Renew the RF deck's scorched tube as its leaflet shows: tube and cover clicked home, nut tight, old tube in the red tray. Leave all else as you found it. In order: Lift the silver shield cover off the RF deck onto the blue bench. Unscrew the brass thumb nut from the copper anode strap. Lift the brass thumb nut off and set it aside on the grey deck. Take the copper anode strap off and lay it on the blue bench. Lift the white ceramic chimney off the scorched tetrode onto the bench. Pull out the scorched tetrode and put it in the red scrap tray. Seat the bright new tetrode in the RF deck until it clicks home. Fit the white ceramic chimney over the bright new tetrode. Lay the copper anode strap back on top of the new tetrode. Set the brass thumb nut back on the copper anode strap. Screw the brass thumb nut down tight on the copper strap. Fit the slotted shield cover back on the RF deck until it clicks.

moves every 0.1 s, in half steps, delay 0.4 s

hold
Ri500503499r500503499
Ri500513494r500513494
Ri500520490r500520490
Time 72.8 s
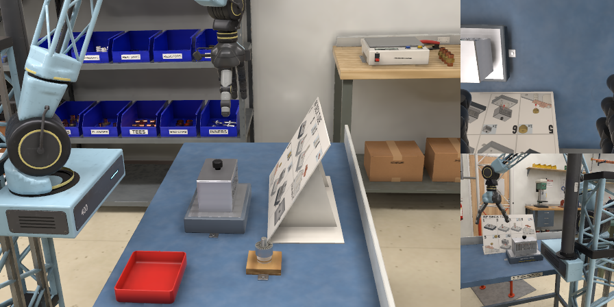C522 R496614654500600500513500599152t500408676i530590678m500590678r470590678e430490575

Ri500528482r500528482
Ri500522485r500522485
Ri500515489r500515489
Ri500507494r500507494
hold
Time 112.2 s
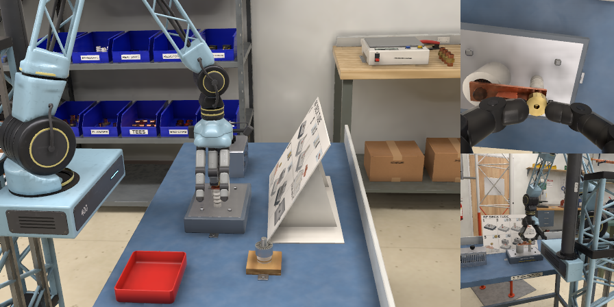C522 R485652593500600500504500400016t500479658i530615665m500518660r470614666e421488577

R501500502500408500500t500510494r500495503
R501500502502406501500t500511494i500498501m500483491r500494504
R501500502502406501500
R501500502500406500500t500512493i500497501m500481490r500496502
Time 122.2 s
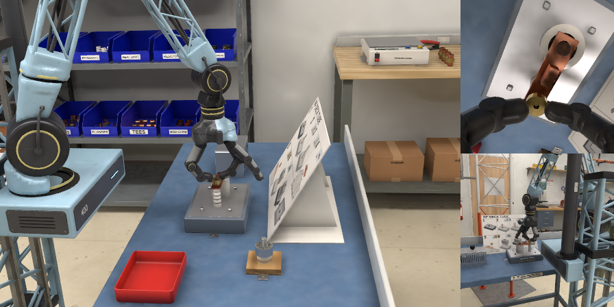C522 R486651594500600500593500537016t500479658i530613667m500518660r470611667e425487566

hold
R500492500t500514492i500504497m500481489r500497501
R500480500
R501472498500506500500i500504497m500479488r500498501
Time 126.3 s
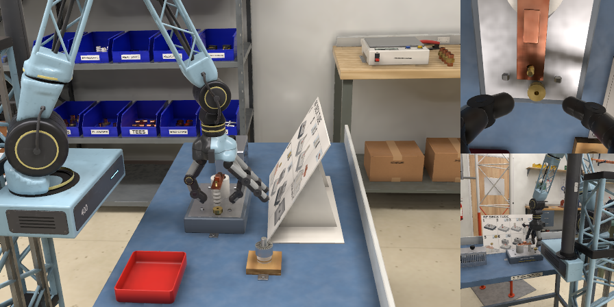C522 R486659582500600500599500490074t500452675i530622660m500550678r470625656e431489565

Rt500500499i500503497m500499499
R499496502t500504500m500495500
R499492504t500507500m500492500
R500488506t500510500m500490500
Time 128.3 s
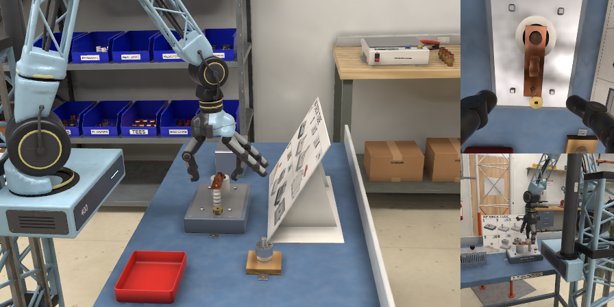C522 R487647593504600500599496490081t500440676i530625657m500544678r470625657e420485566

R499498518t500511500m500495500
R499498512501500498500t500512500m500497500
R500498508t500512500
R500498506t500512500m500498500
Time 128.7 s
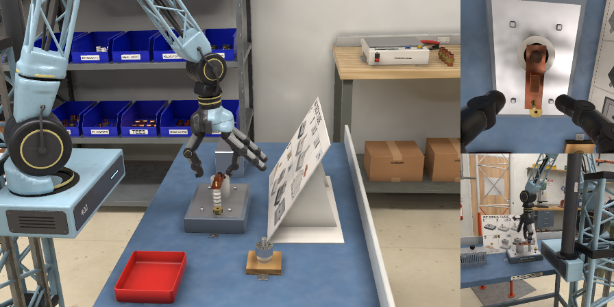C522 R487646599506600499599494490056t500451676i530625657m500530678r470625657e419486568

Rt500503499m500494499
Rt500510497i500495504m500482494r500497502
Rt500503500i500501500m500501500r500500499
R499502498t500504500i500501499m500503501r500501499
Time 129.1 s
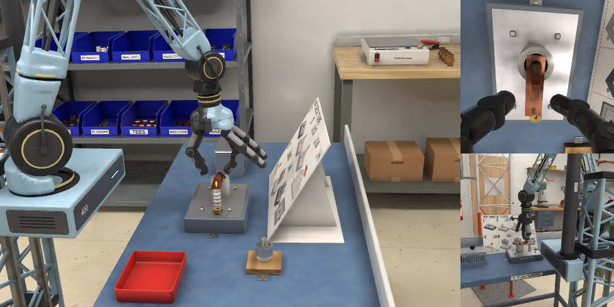C522 R486646602507600499599493490039t500463676i530625657m500525678r470625657e419486569

R498514499t500502501m500505503
R498526499t500504501m500498501
R498528499m500496500
R498522499t500504500m500495500
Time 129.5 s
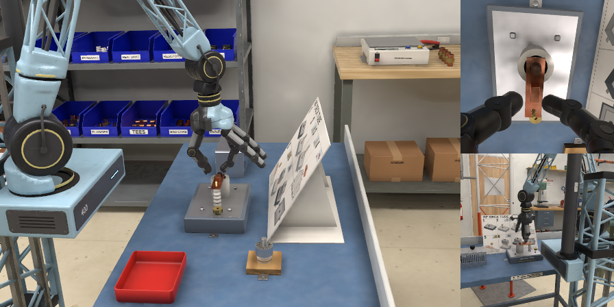C522 R487646603507600499599493490019t500472675i530622659m500515675r470622659e419486569

R498512499t500505500m500495500
R500504500t500505500
Rt500505500m500495500
R500500500t500505500m500500499
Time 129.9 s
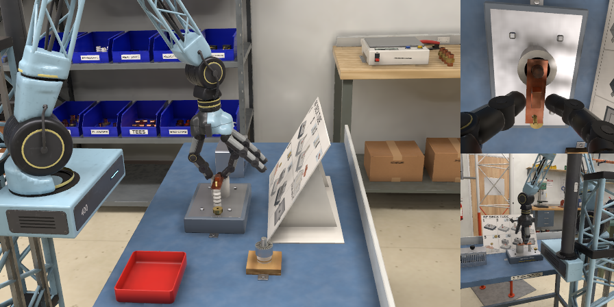C522 R486650603507600499599493490021t500475676i530625657m500519678r470625657e422487571

Rt500505500m500501500
Rt500505500
Rt500506500
Rt500506500
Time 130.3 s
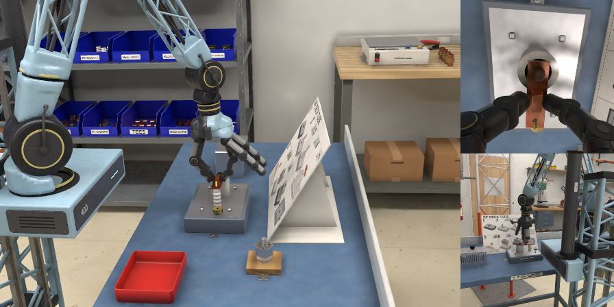C522 R486651603507600499599493490012t500480676i530625657m500515678r470625657e423487571

Rt500505498i500497502m500490497r500497503
R500490500t500508496i500493506m500484494r500493506
R502478501t500509495i500493506m500483493r500493506
R500464500t500510495i500492506m500483493r500492506
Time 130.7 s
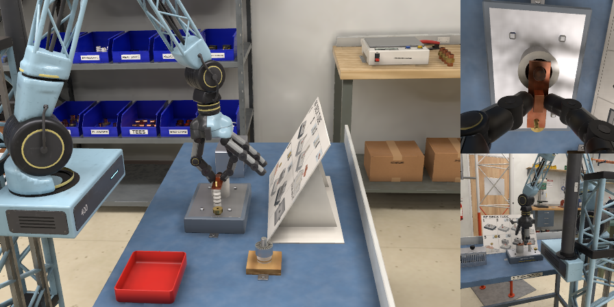C522 R486651603507600499599493490010t500484677i530625657m500517679r470625657e423487571

R498458508i500492506r500492506
R493470542t500510496i500492506r500492506
R487490577i500492505r500492505
R486508598i500492505r500492505
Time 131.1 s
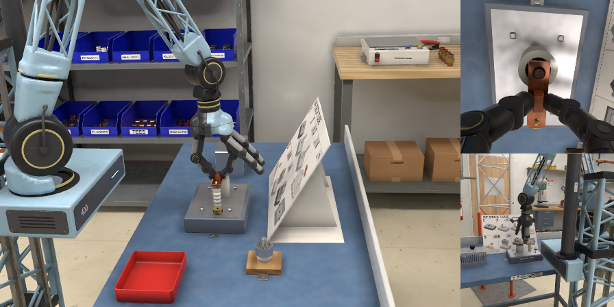C522 R486648603507600499599493490007t500485676i530618662m500516678r470619662e421487570

R484516597i500492505r500492505
R483532591i500492505r500492505
R485548585i500492504r500493504
R487560579i500493504m500483493e535532576
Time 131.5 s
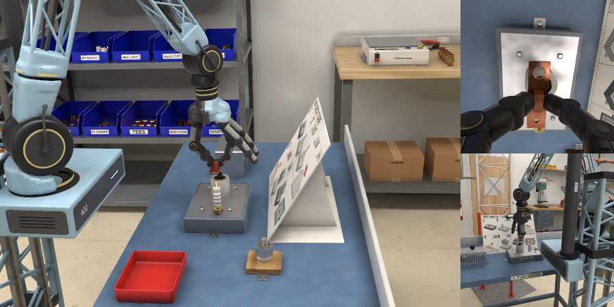C522 R484644614507600499599493490007t500485676i530609669m500516678r470609669e418486571

R488562575e533536577
R487568571i500496502r500498501
R489572563
R492572545
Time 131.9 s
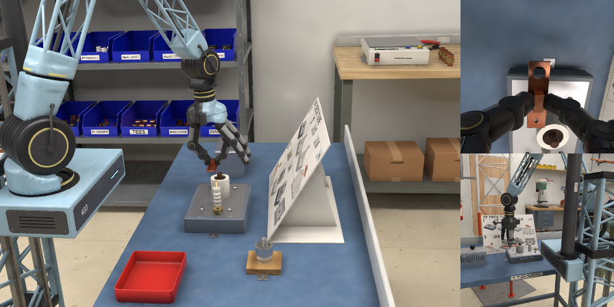C522 R481652633507600499599493490007t500485676i530599674m500516678r470600674e424490583

R495566528
R497550510
R501532502
R501514498
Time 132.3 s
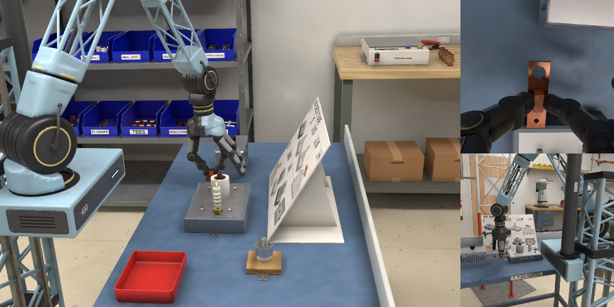C522 R479667648506600499599493490007t500485676i530595677m500516678r470598675e432499600

hold
hold
R501502498t500505498m500491497
R501500498t500499500m500499500
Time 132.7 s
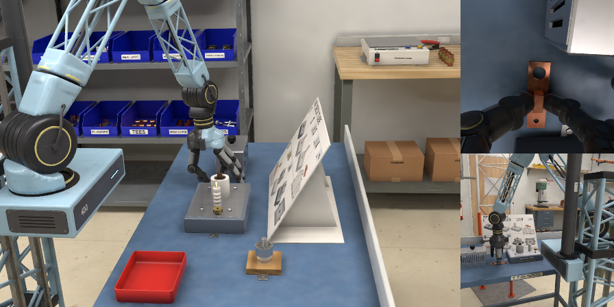C522 R478676650507600499599493490007t500485676i530594677m500515678r470598675e437506609

R501498498m500501500
R501492498t500499500
R501474498t500499500m500501500
R502454492m500501500
R508440465t500495500i500502499m500505500r500502499
R516434434499500502500t500491500i500516491m500508500r500514492
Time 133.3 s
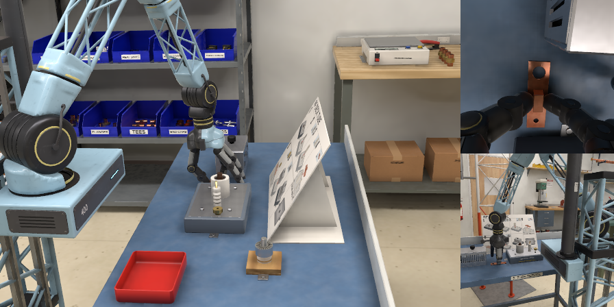C522 R478676650507600499599493490010t500484676i530594677m500517679r470598675e436506609

R519436414t500488500i500522487m500510500r500516490
R520440410501500504500t500487500i500523485m500511500r500515490
R520442410t500487500i500515490m500511500r500512491
R523442407499500504500t500487500i500510492m500512500r500511491
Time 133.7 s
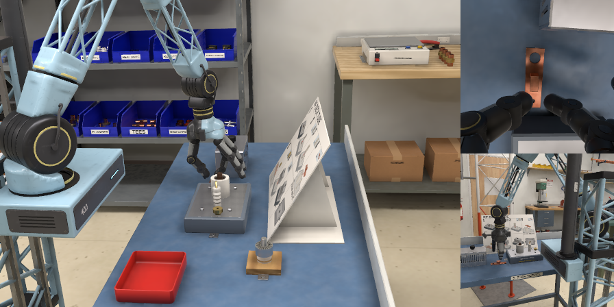C522 R479666645507600499599493490015t500481676i530595676m500519679r470599675e433500602

R521450406499500504500t500487500m500512500r500509493
R520464412499500504500t500488500i500503497m500512500
R513498444m500507499
R506526479
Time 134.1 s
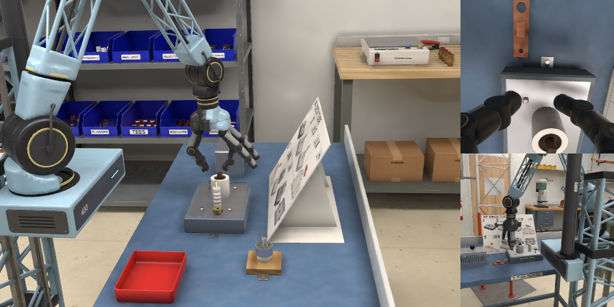C522 R484653626505600500599495490041t500467676i530620661m500532679r470617663e428492584

R501528498498500501500
R500512500
hold
hold
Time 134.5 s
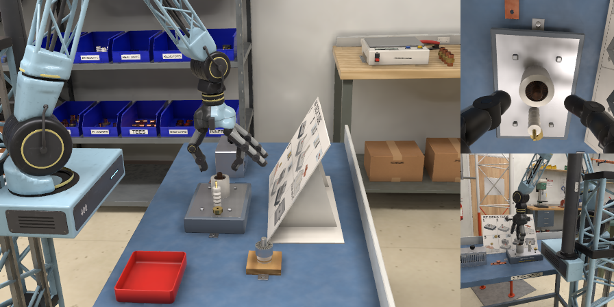C522 R487648611503600501599497490065t500455676i530624657m500544678r470625657e424488573

R500518500t500502500m500498500
R499536498t500505500m500495500
R500538500
R500528500t500505500m500495500
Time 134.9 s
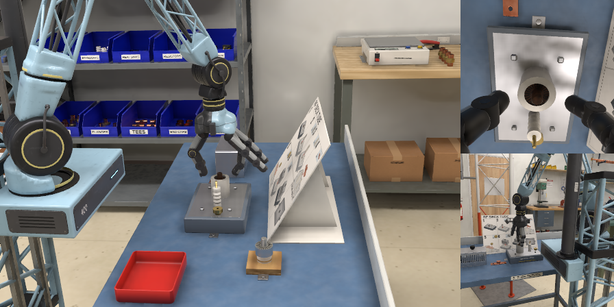C522 R487651611503600500599497490067t500454676i530624657m500544678r470624657e427489574

R500514500t500505500m500495500
R500506500t500505500m500495500
R500502500t500506500m500495500
Rt500506500m500495500
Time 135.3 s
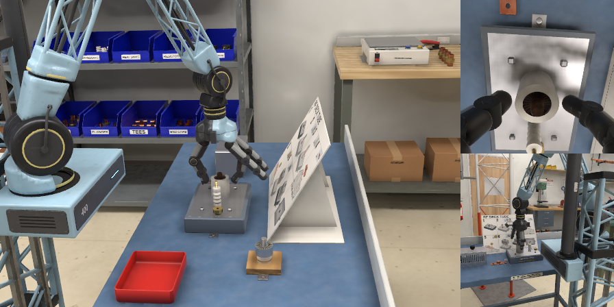C522 R487658611503600500599497490059t500458676i530624657m500540678r470624657e431491577

Rt500502500m500500501
Rt500505498i500498502m500492498r500499501
Rt500511497i500494505m500483496r500495504
Rt500515496i500493506m500476493r500491507
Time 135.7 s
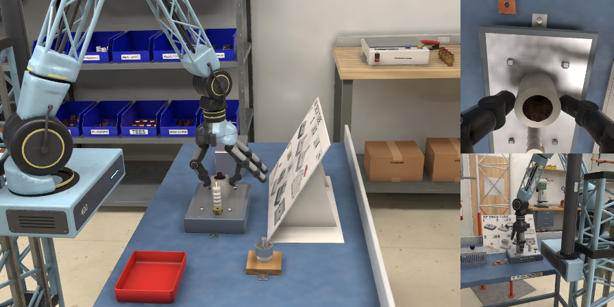C522 R487659611503600500599497490050t500463676i530624657m500536678r470624657e433492578

R500498500i500492506
R500486500t500516496i500492506m500477493r500492506
R500466500i500492506r500492506
R500436500i500492505r500492505
R500414500i500492505r500492505
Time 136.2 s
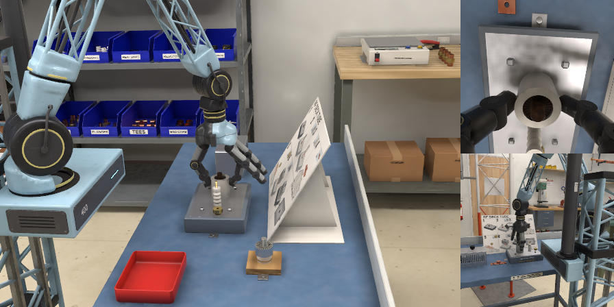C522 R487659611503600500599497490046t500464676i530620661m500534678r470620661e433492578

R498418499i500492505r500492505
R493440502500498500500i500492505r500492505
R473472522499488502500i500492505r500492504
R450496540499478502500i500493504
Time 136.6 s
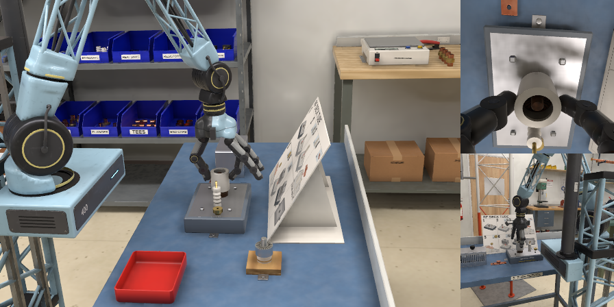C522 R487652611503600500599497490046t500465676i530611668m500534678r470610668e427489575

R433526548498472499500
R428548551500470500500t500515496r500496502
R429562553502470501500
R427566555500468500500
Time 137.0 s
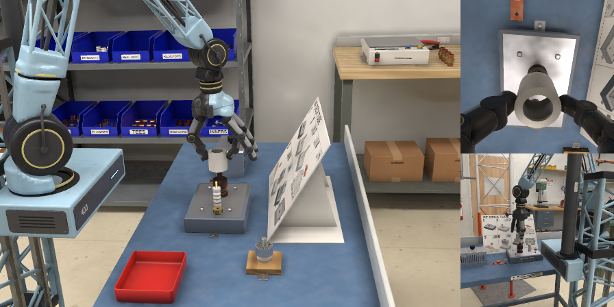C522 R485639613503600500600497493046t500465676i530601673m500534678r470601674e417485569

R425564554500468500500
R428564553501470502500
R438566545501476502500
R451566534502480501500
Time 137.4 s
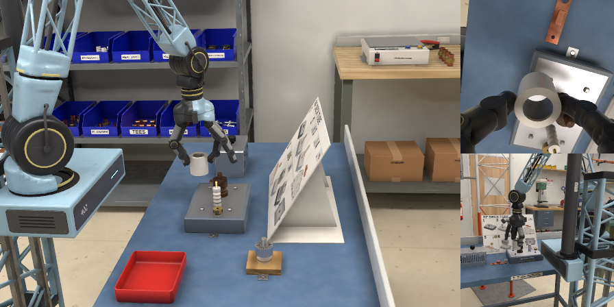C522 R470648624503600500599497515046t500465676i530597676m500534678r470596676e418486575

R472552519502488501500
R490534506
R501516498
hold
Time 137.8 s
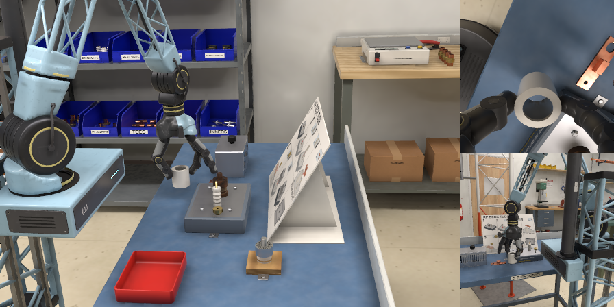C522 R456662635503600501593497536046t500465676i530597676m500534678r470594677e424491588

hold
Rt500511497m500483495
R500500500t500504499m500494499
R500496500t500499500m500500501
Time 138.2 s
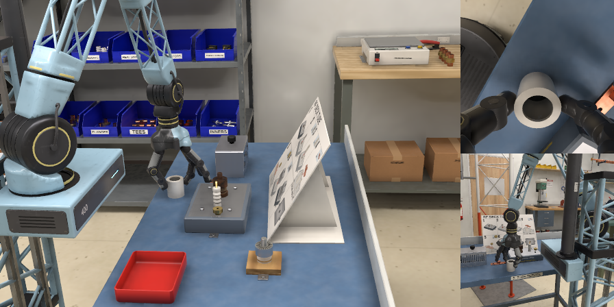C522 R452671637502600501591497541046t500465676i530597676m500534678r470594677e427495596

R500490500m500501500
R500470500t500499500
R503450497t500499500m500500499
R519442484506508500500t500497500m500502500
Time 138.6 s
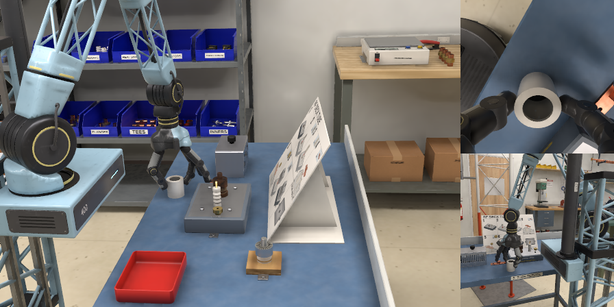C522 R452670637502600501591497541047t500464676i530597676m500534678r470594677e427495595

R536448473512516503500t500495500i500509495m500504500r500510495e476474435
R553460458517522505500i500516491m500504500r500517491e484480438
R559468452519524505500i500516490r500523486e494484438
R564470447522526504500i500514490r500519487e500486440
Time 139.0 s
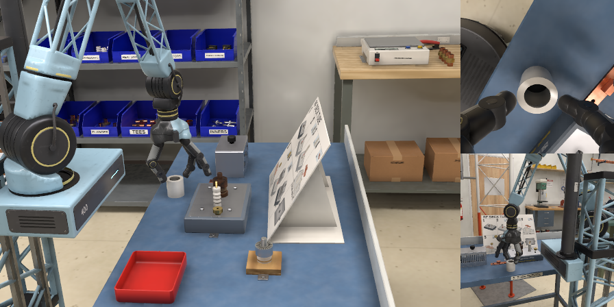C522 R452663637503600502591497540050t500463676i530597676m500536678r470594677e424492590

R566472448524528504500i500510492r500512491e500490446
R566472449522528504500i500511491r500508493e500492454
R563474451521528506500e502496463
R561480452522526504500i500505496r500503497e509498465
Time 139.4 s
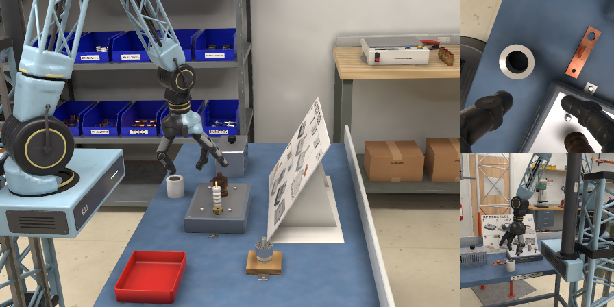C522 R464654628501599514597495524058t500458676i530612668m500539678r470613666e420488577

R558490456520524501500
R548504461516520500500i500501499
R538516469513516499500
R521514483507510498500
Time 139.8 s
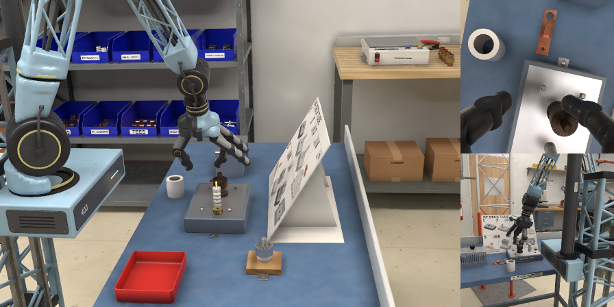C522 R477649618502595530600497503058t500458676i530623658m500540678r470623658e420486566

hold
hold
hold
R499522498t500502500m500498500
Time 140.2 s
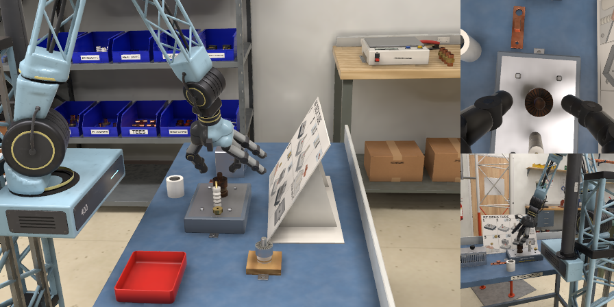C522 R487650610507591540599497489058t500458676i530624657m500540678r470624657e426487560

R499540498t500505500m500495500
R501542498
R500530500t500505500m500495500
R498518499t500505500m500495500
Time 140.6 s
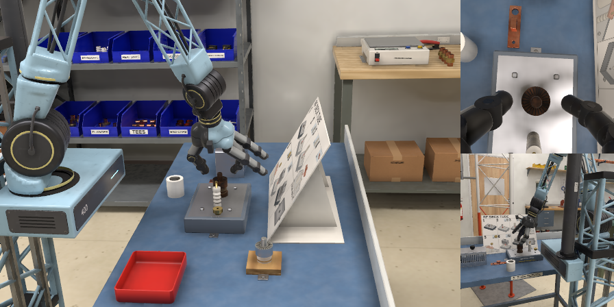C522 R487650610508591540599496488058t500458676i530624657m500540678r470624657e427487560

Rt500505500m500495500
R500502500t500505500m500495500
Rt500505500m500495500
Rt500505500m500499500
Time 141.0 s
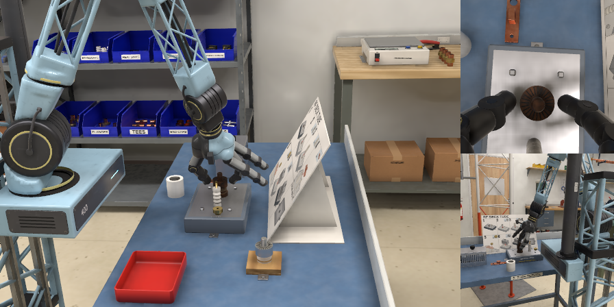C522 R487658610508591540599497488048t500463676i530625657m500535678r470624657e436491559

Rt500502500m500501500
Rt500511497i500497503m500483495r500497502
Rt500522492i500493506m500465486r500493506
R500498500t500531487i500493506m500453477r500492506
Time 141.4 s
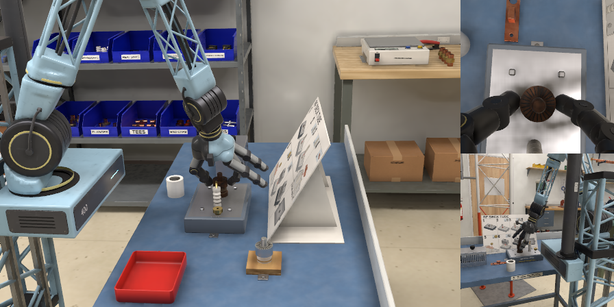C522 R487659610508591540599496488039t500468676i530625657m500530678r470624657e438491559

R500490500i500492506m500455478r500492506
R498480499t500531487i500492506m500454477r500492506
R499464498i500492506r500492505
R498454493i500492505r500492505
R499436473500494500500i500492505r500492505
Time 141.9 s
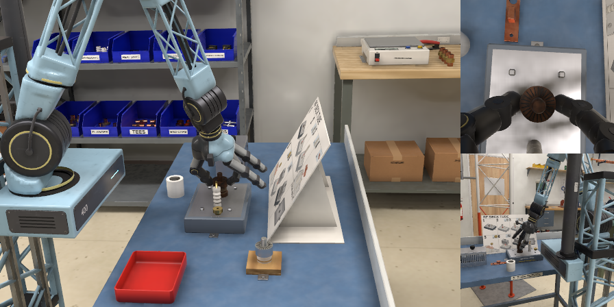C522 R487659610508591540599496488035t500470676i530619662m500528678r470619662e438491559

R495424451500490500500i500492505r500492505
R493430434499488502500i500492505r500492504
R491448425499488502500i500492504r500492504
R488476414499486502500r500493504
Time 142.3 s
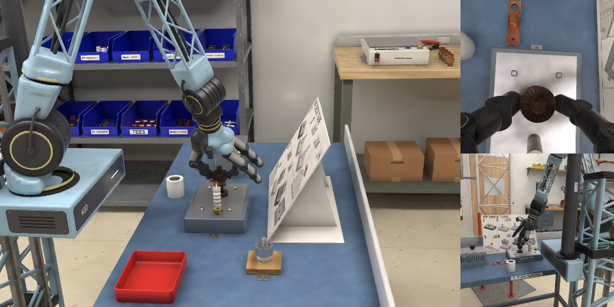C522 R487652609508591540599496488034t500471675i530610668m500528677r470609668e430488559

R483500402499484502500
R480516399499484502500i500496501r500497502
R477526401499484502500
R471528401500484500500
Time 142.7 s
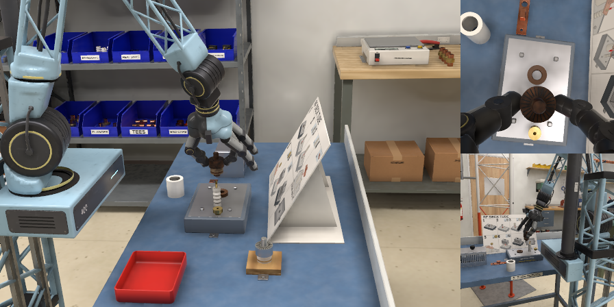C522 R486638597505591541600496496034t500471675i530601674m500528677r470600673e413483555

R469528402500484500500
R464528403498484501500
R459528406498484501500
R454528409498484501500
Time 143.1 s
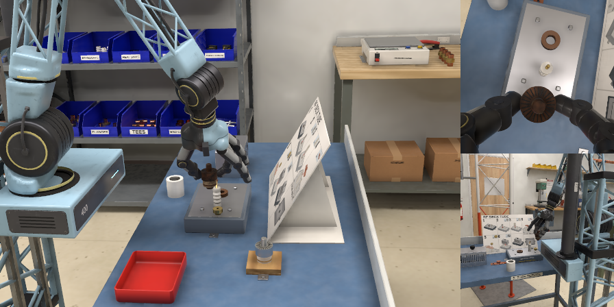C522 R481640576500591541600496508034t500471675i530595676m500528677r470595676e414483550

R452528408498486501500
R450528410498486501500
R445530414500484500500
R442530418500484500500
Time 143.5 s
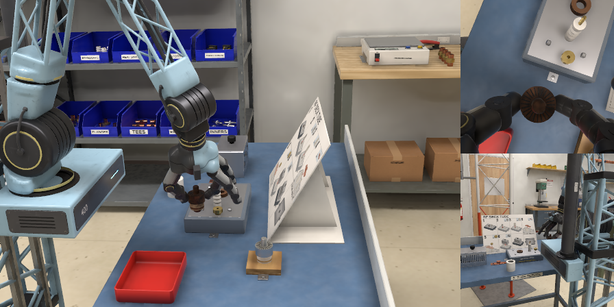C522 R474646556496591541598496519034t500471675i530594676m500528677r470595676e418484544

R443528420498484501500
R450524432498486501500e523512475
R462518450498490501500
R478510473498494501500
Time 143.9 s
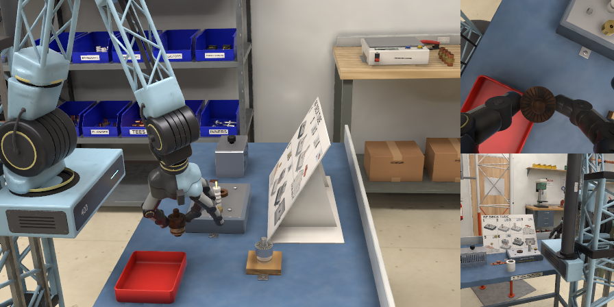C522 R463652537492591541595496529034t500471675i530594676m500528677r470595676e423486537

R492504490
hold
hold
R500518494
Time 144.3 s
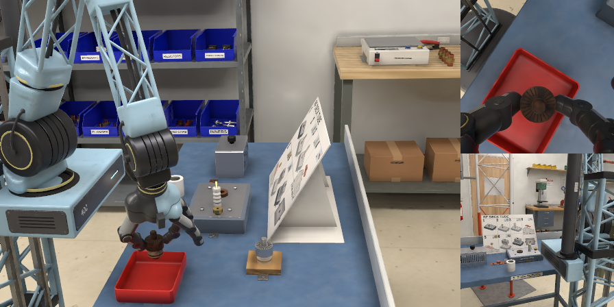C522 R452657523488591540592496538034t500471675i530594676m500528677r470595676e427489530

R497538487498500499500
R499548489
R499546498
R500536500
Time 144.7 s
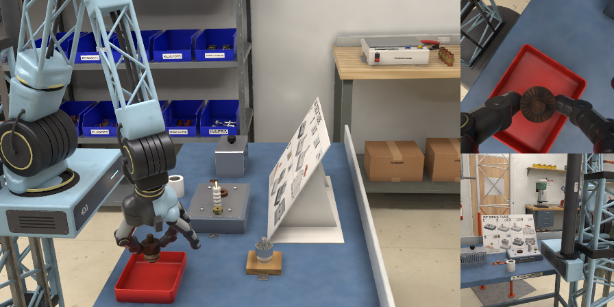C522 R451658521487591539592496539034t500471675i530594676m500528677r470595676e428489530

R500526500
hold
hold
R500502500
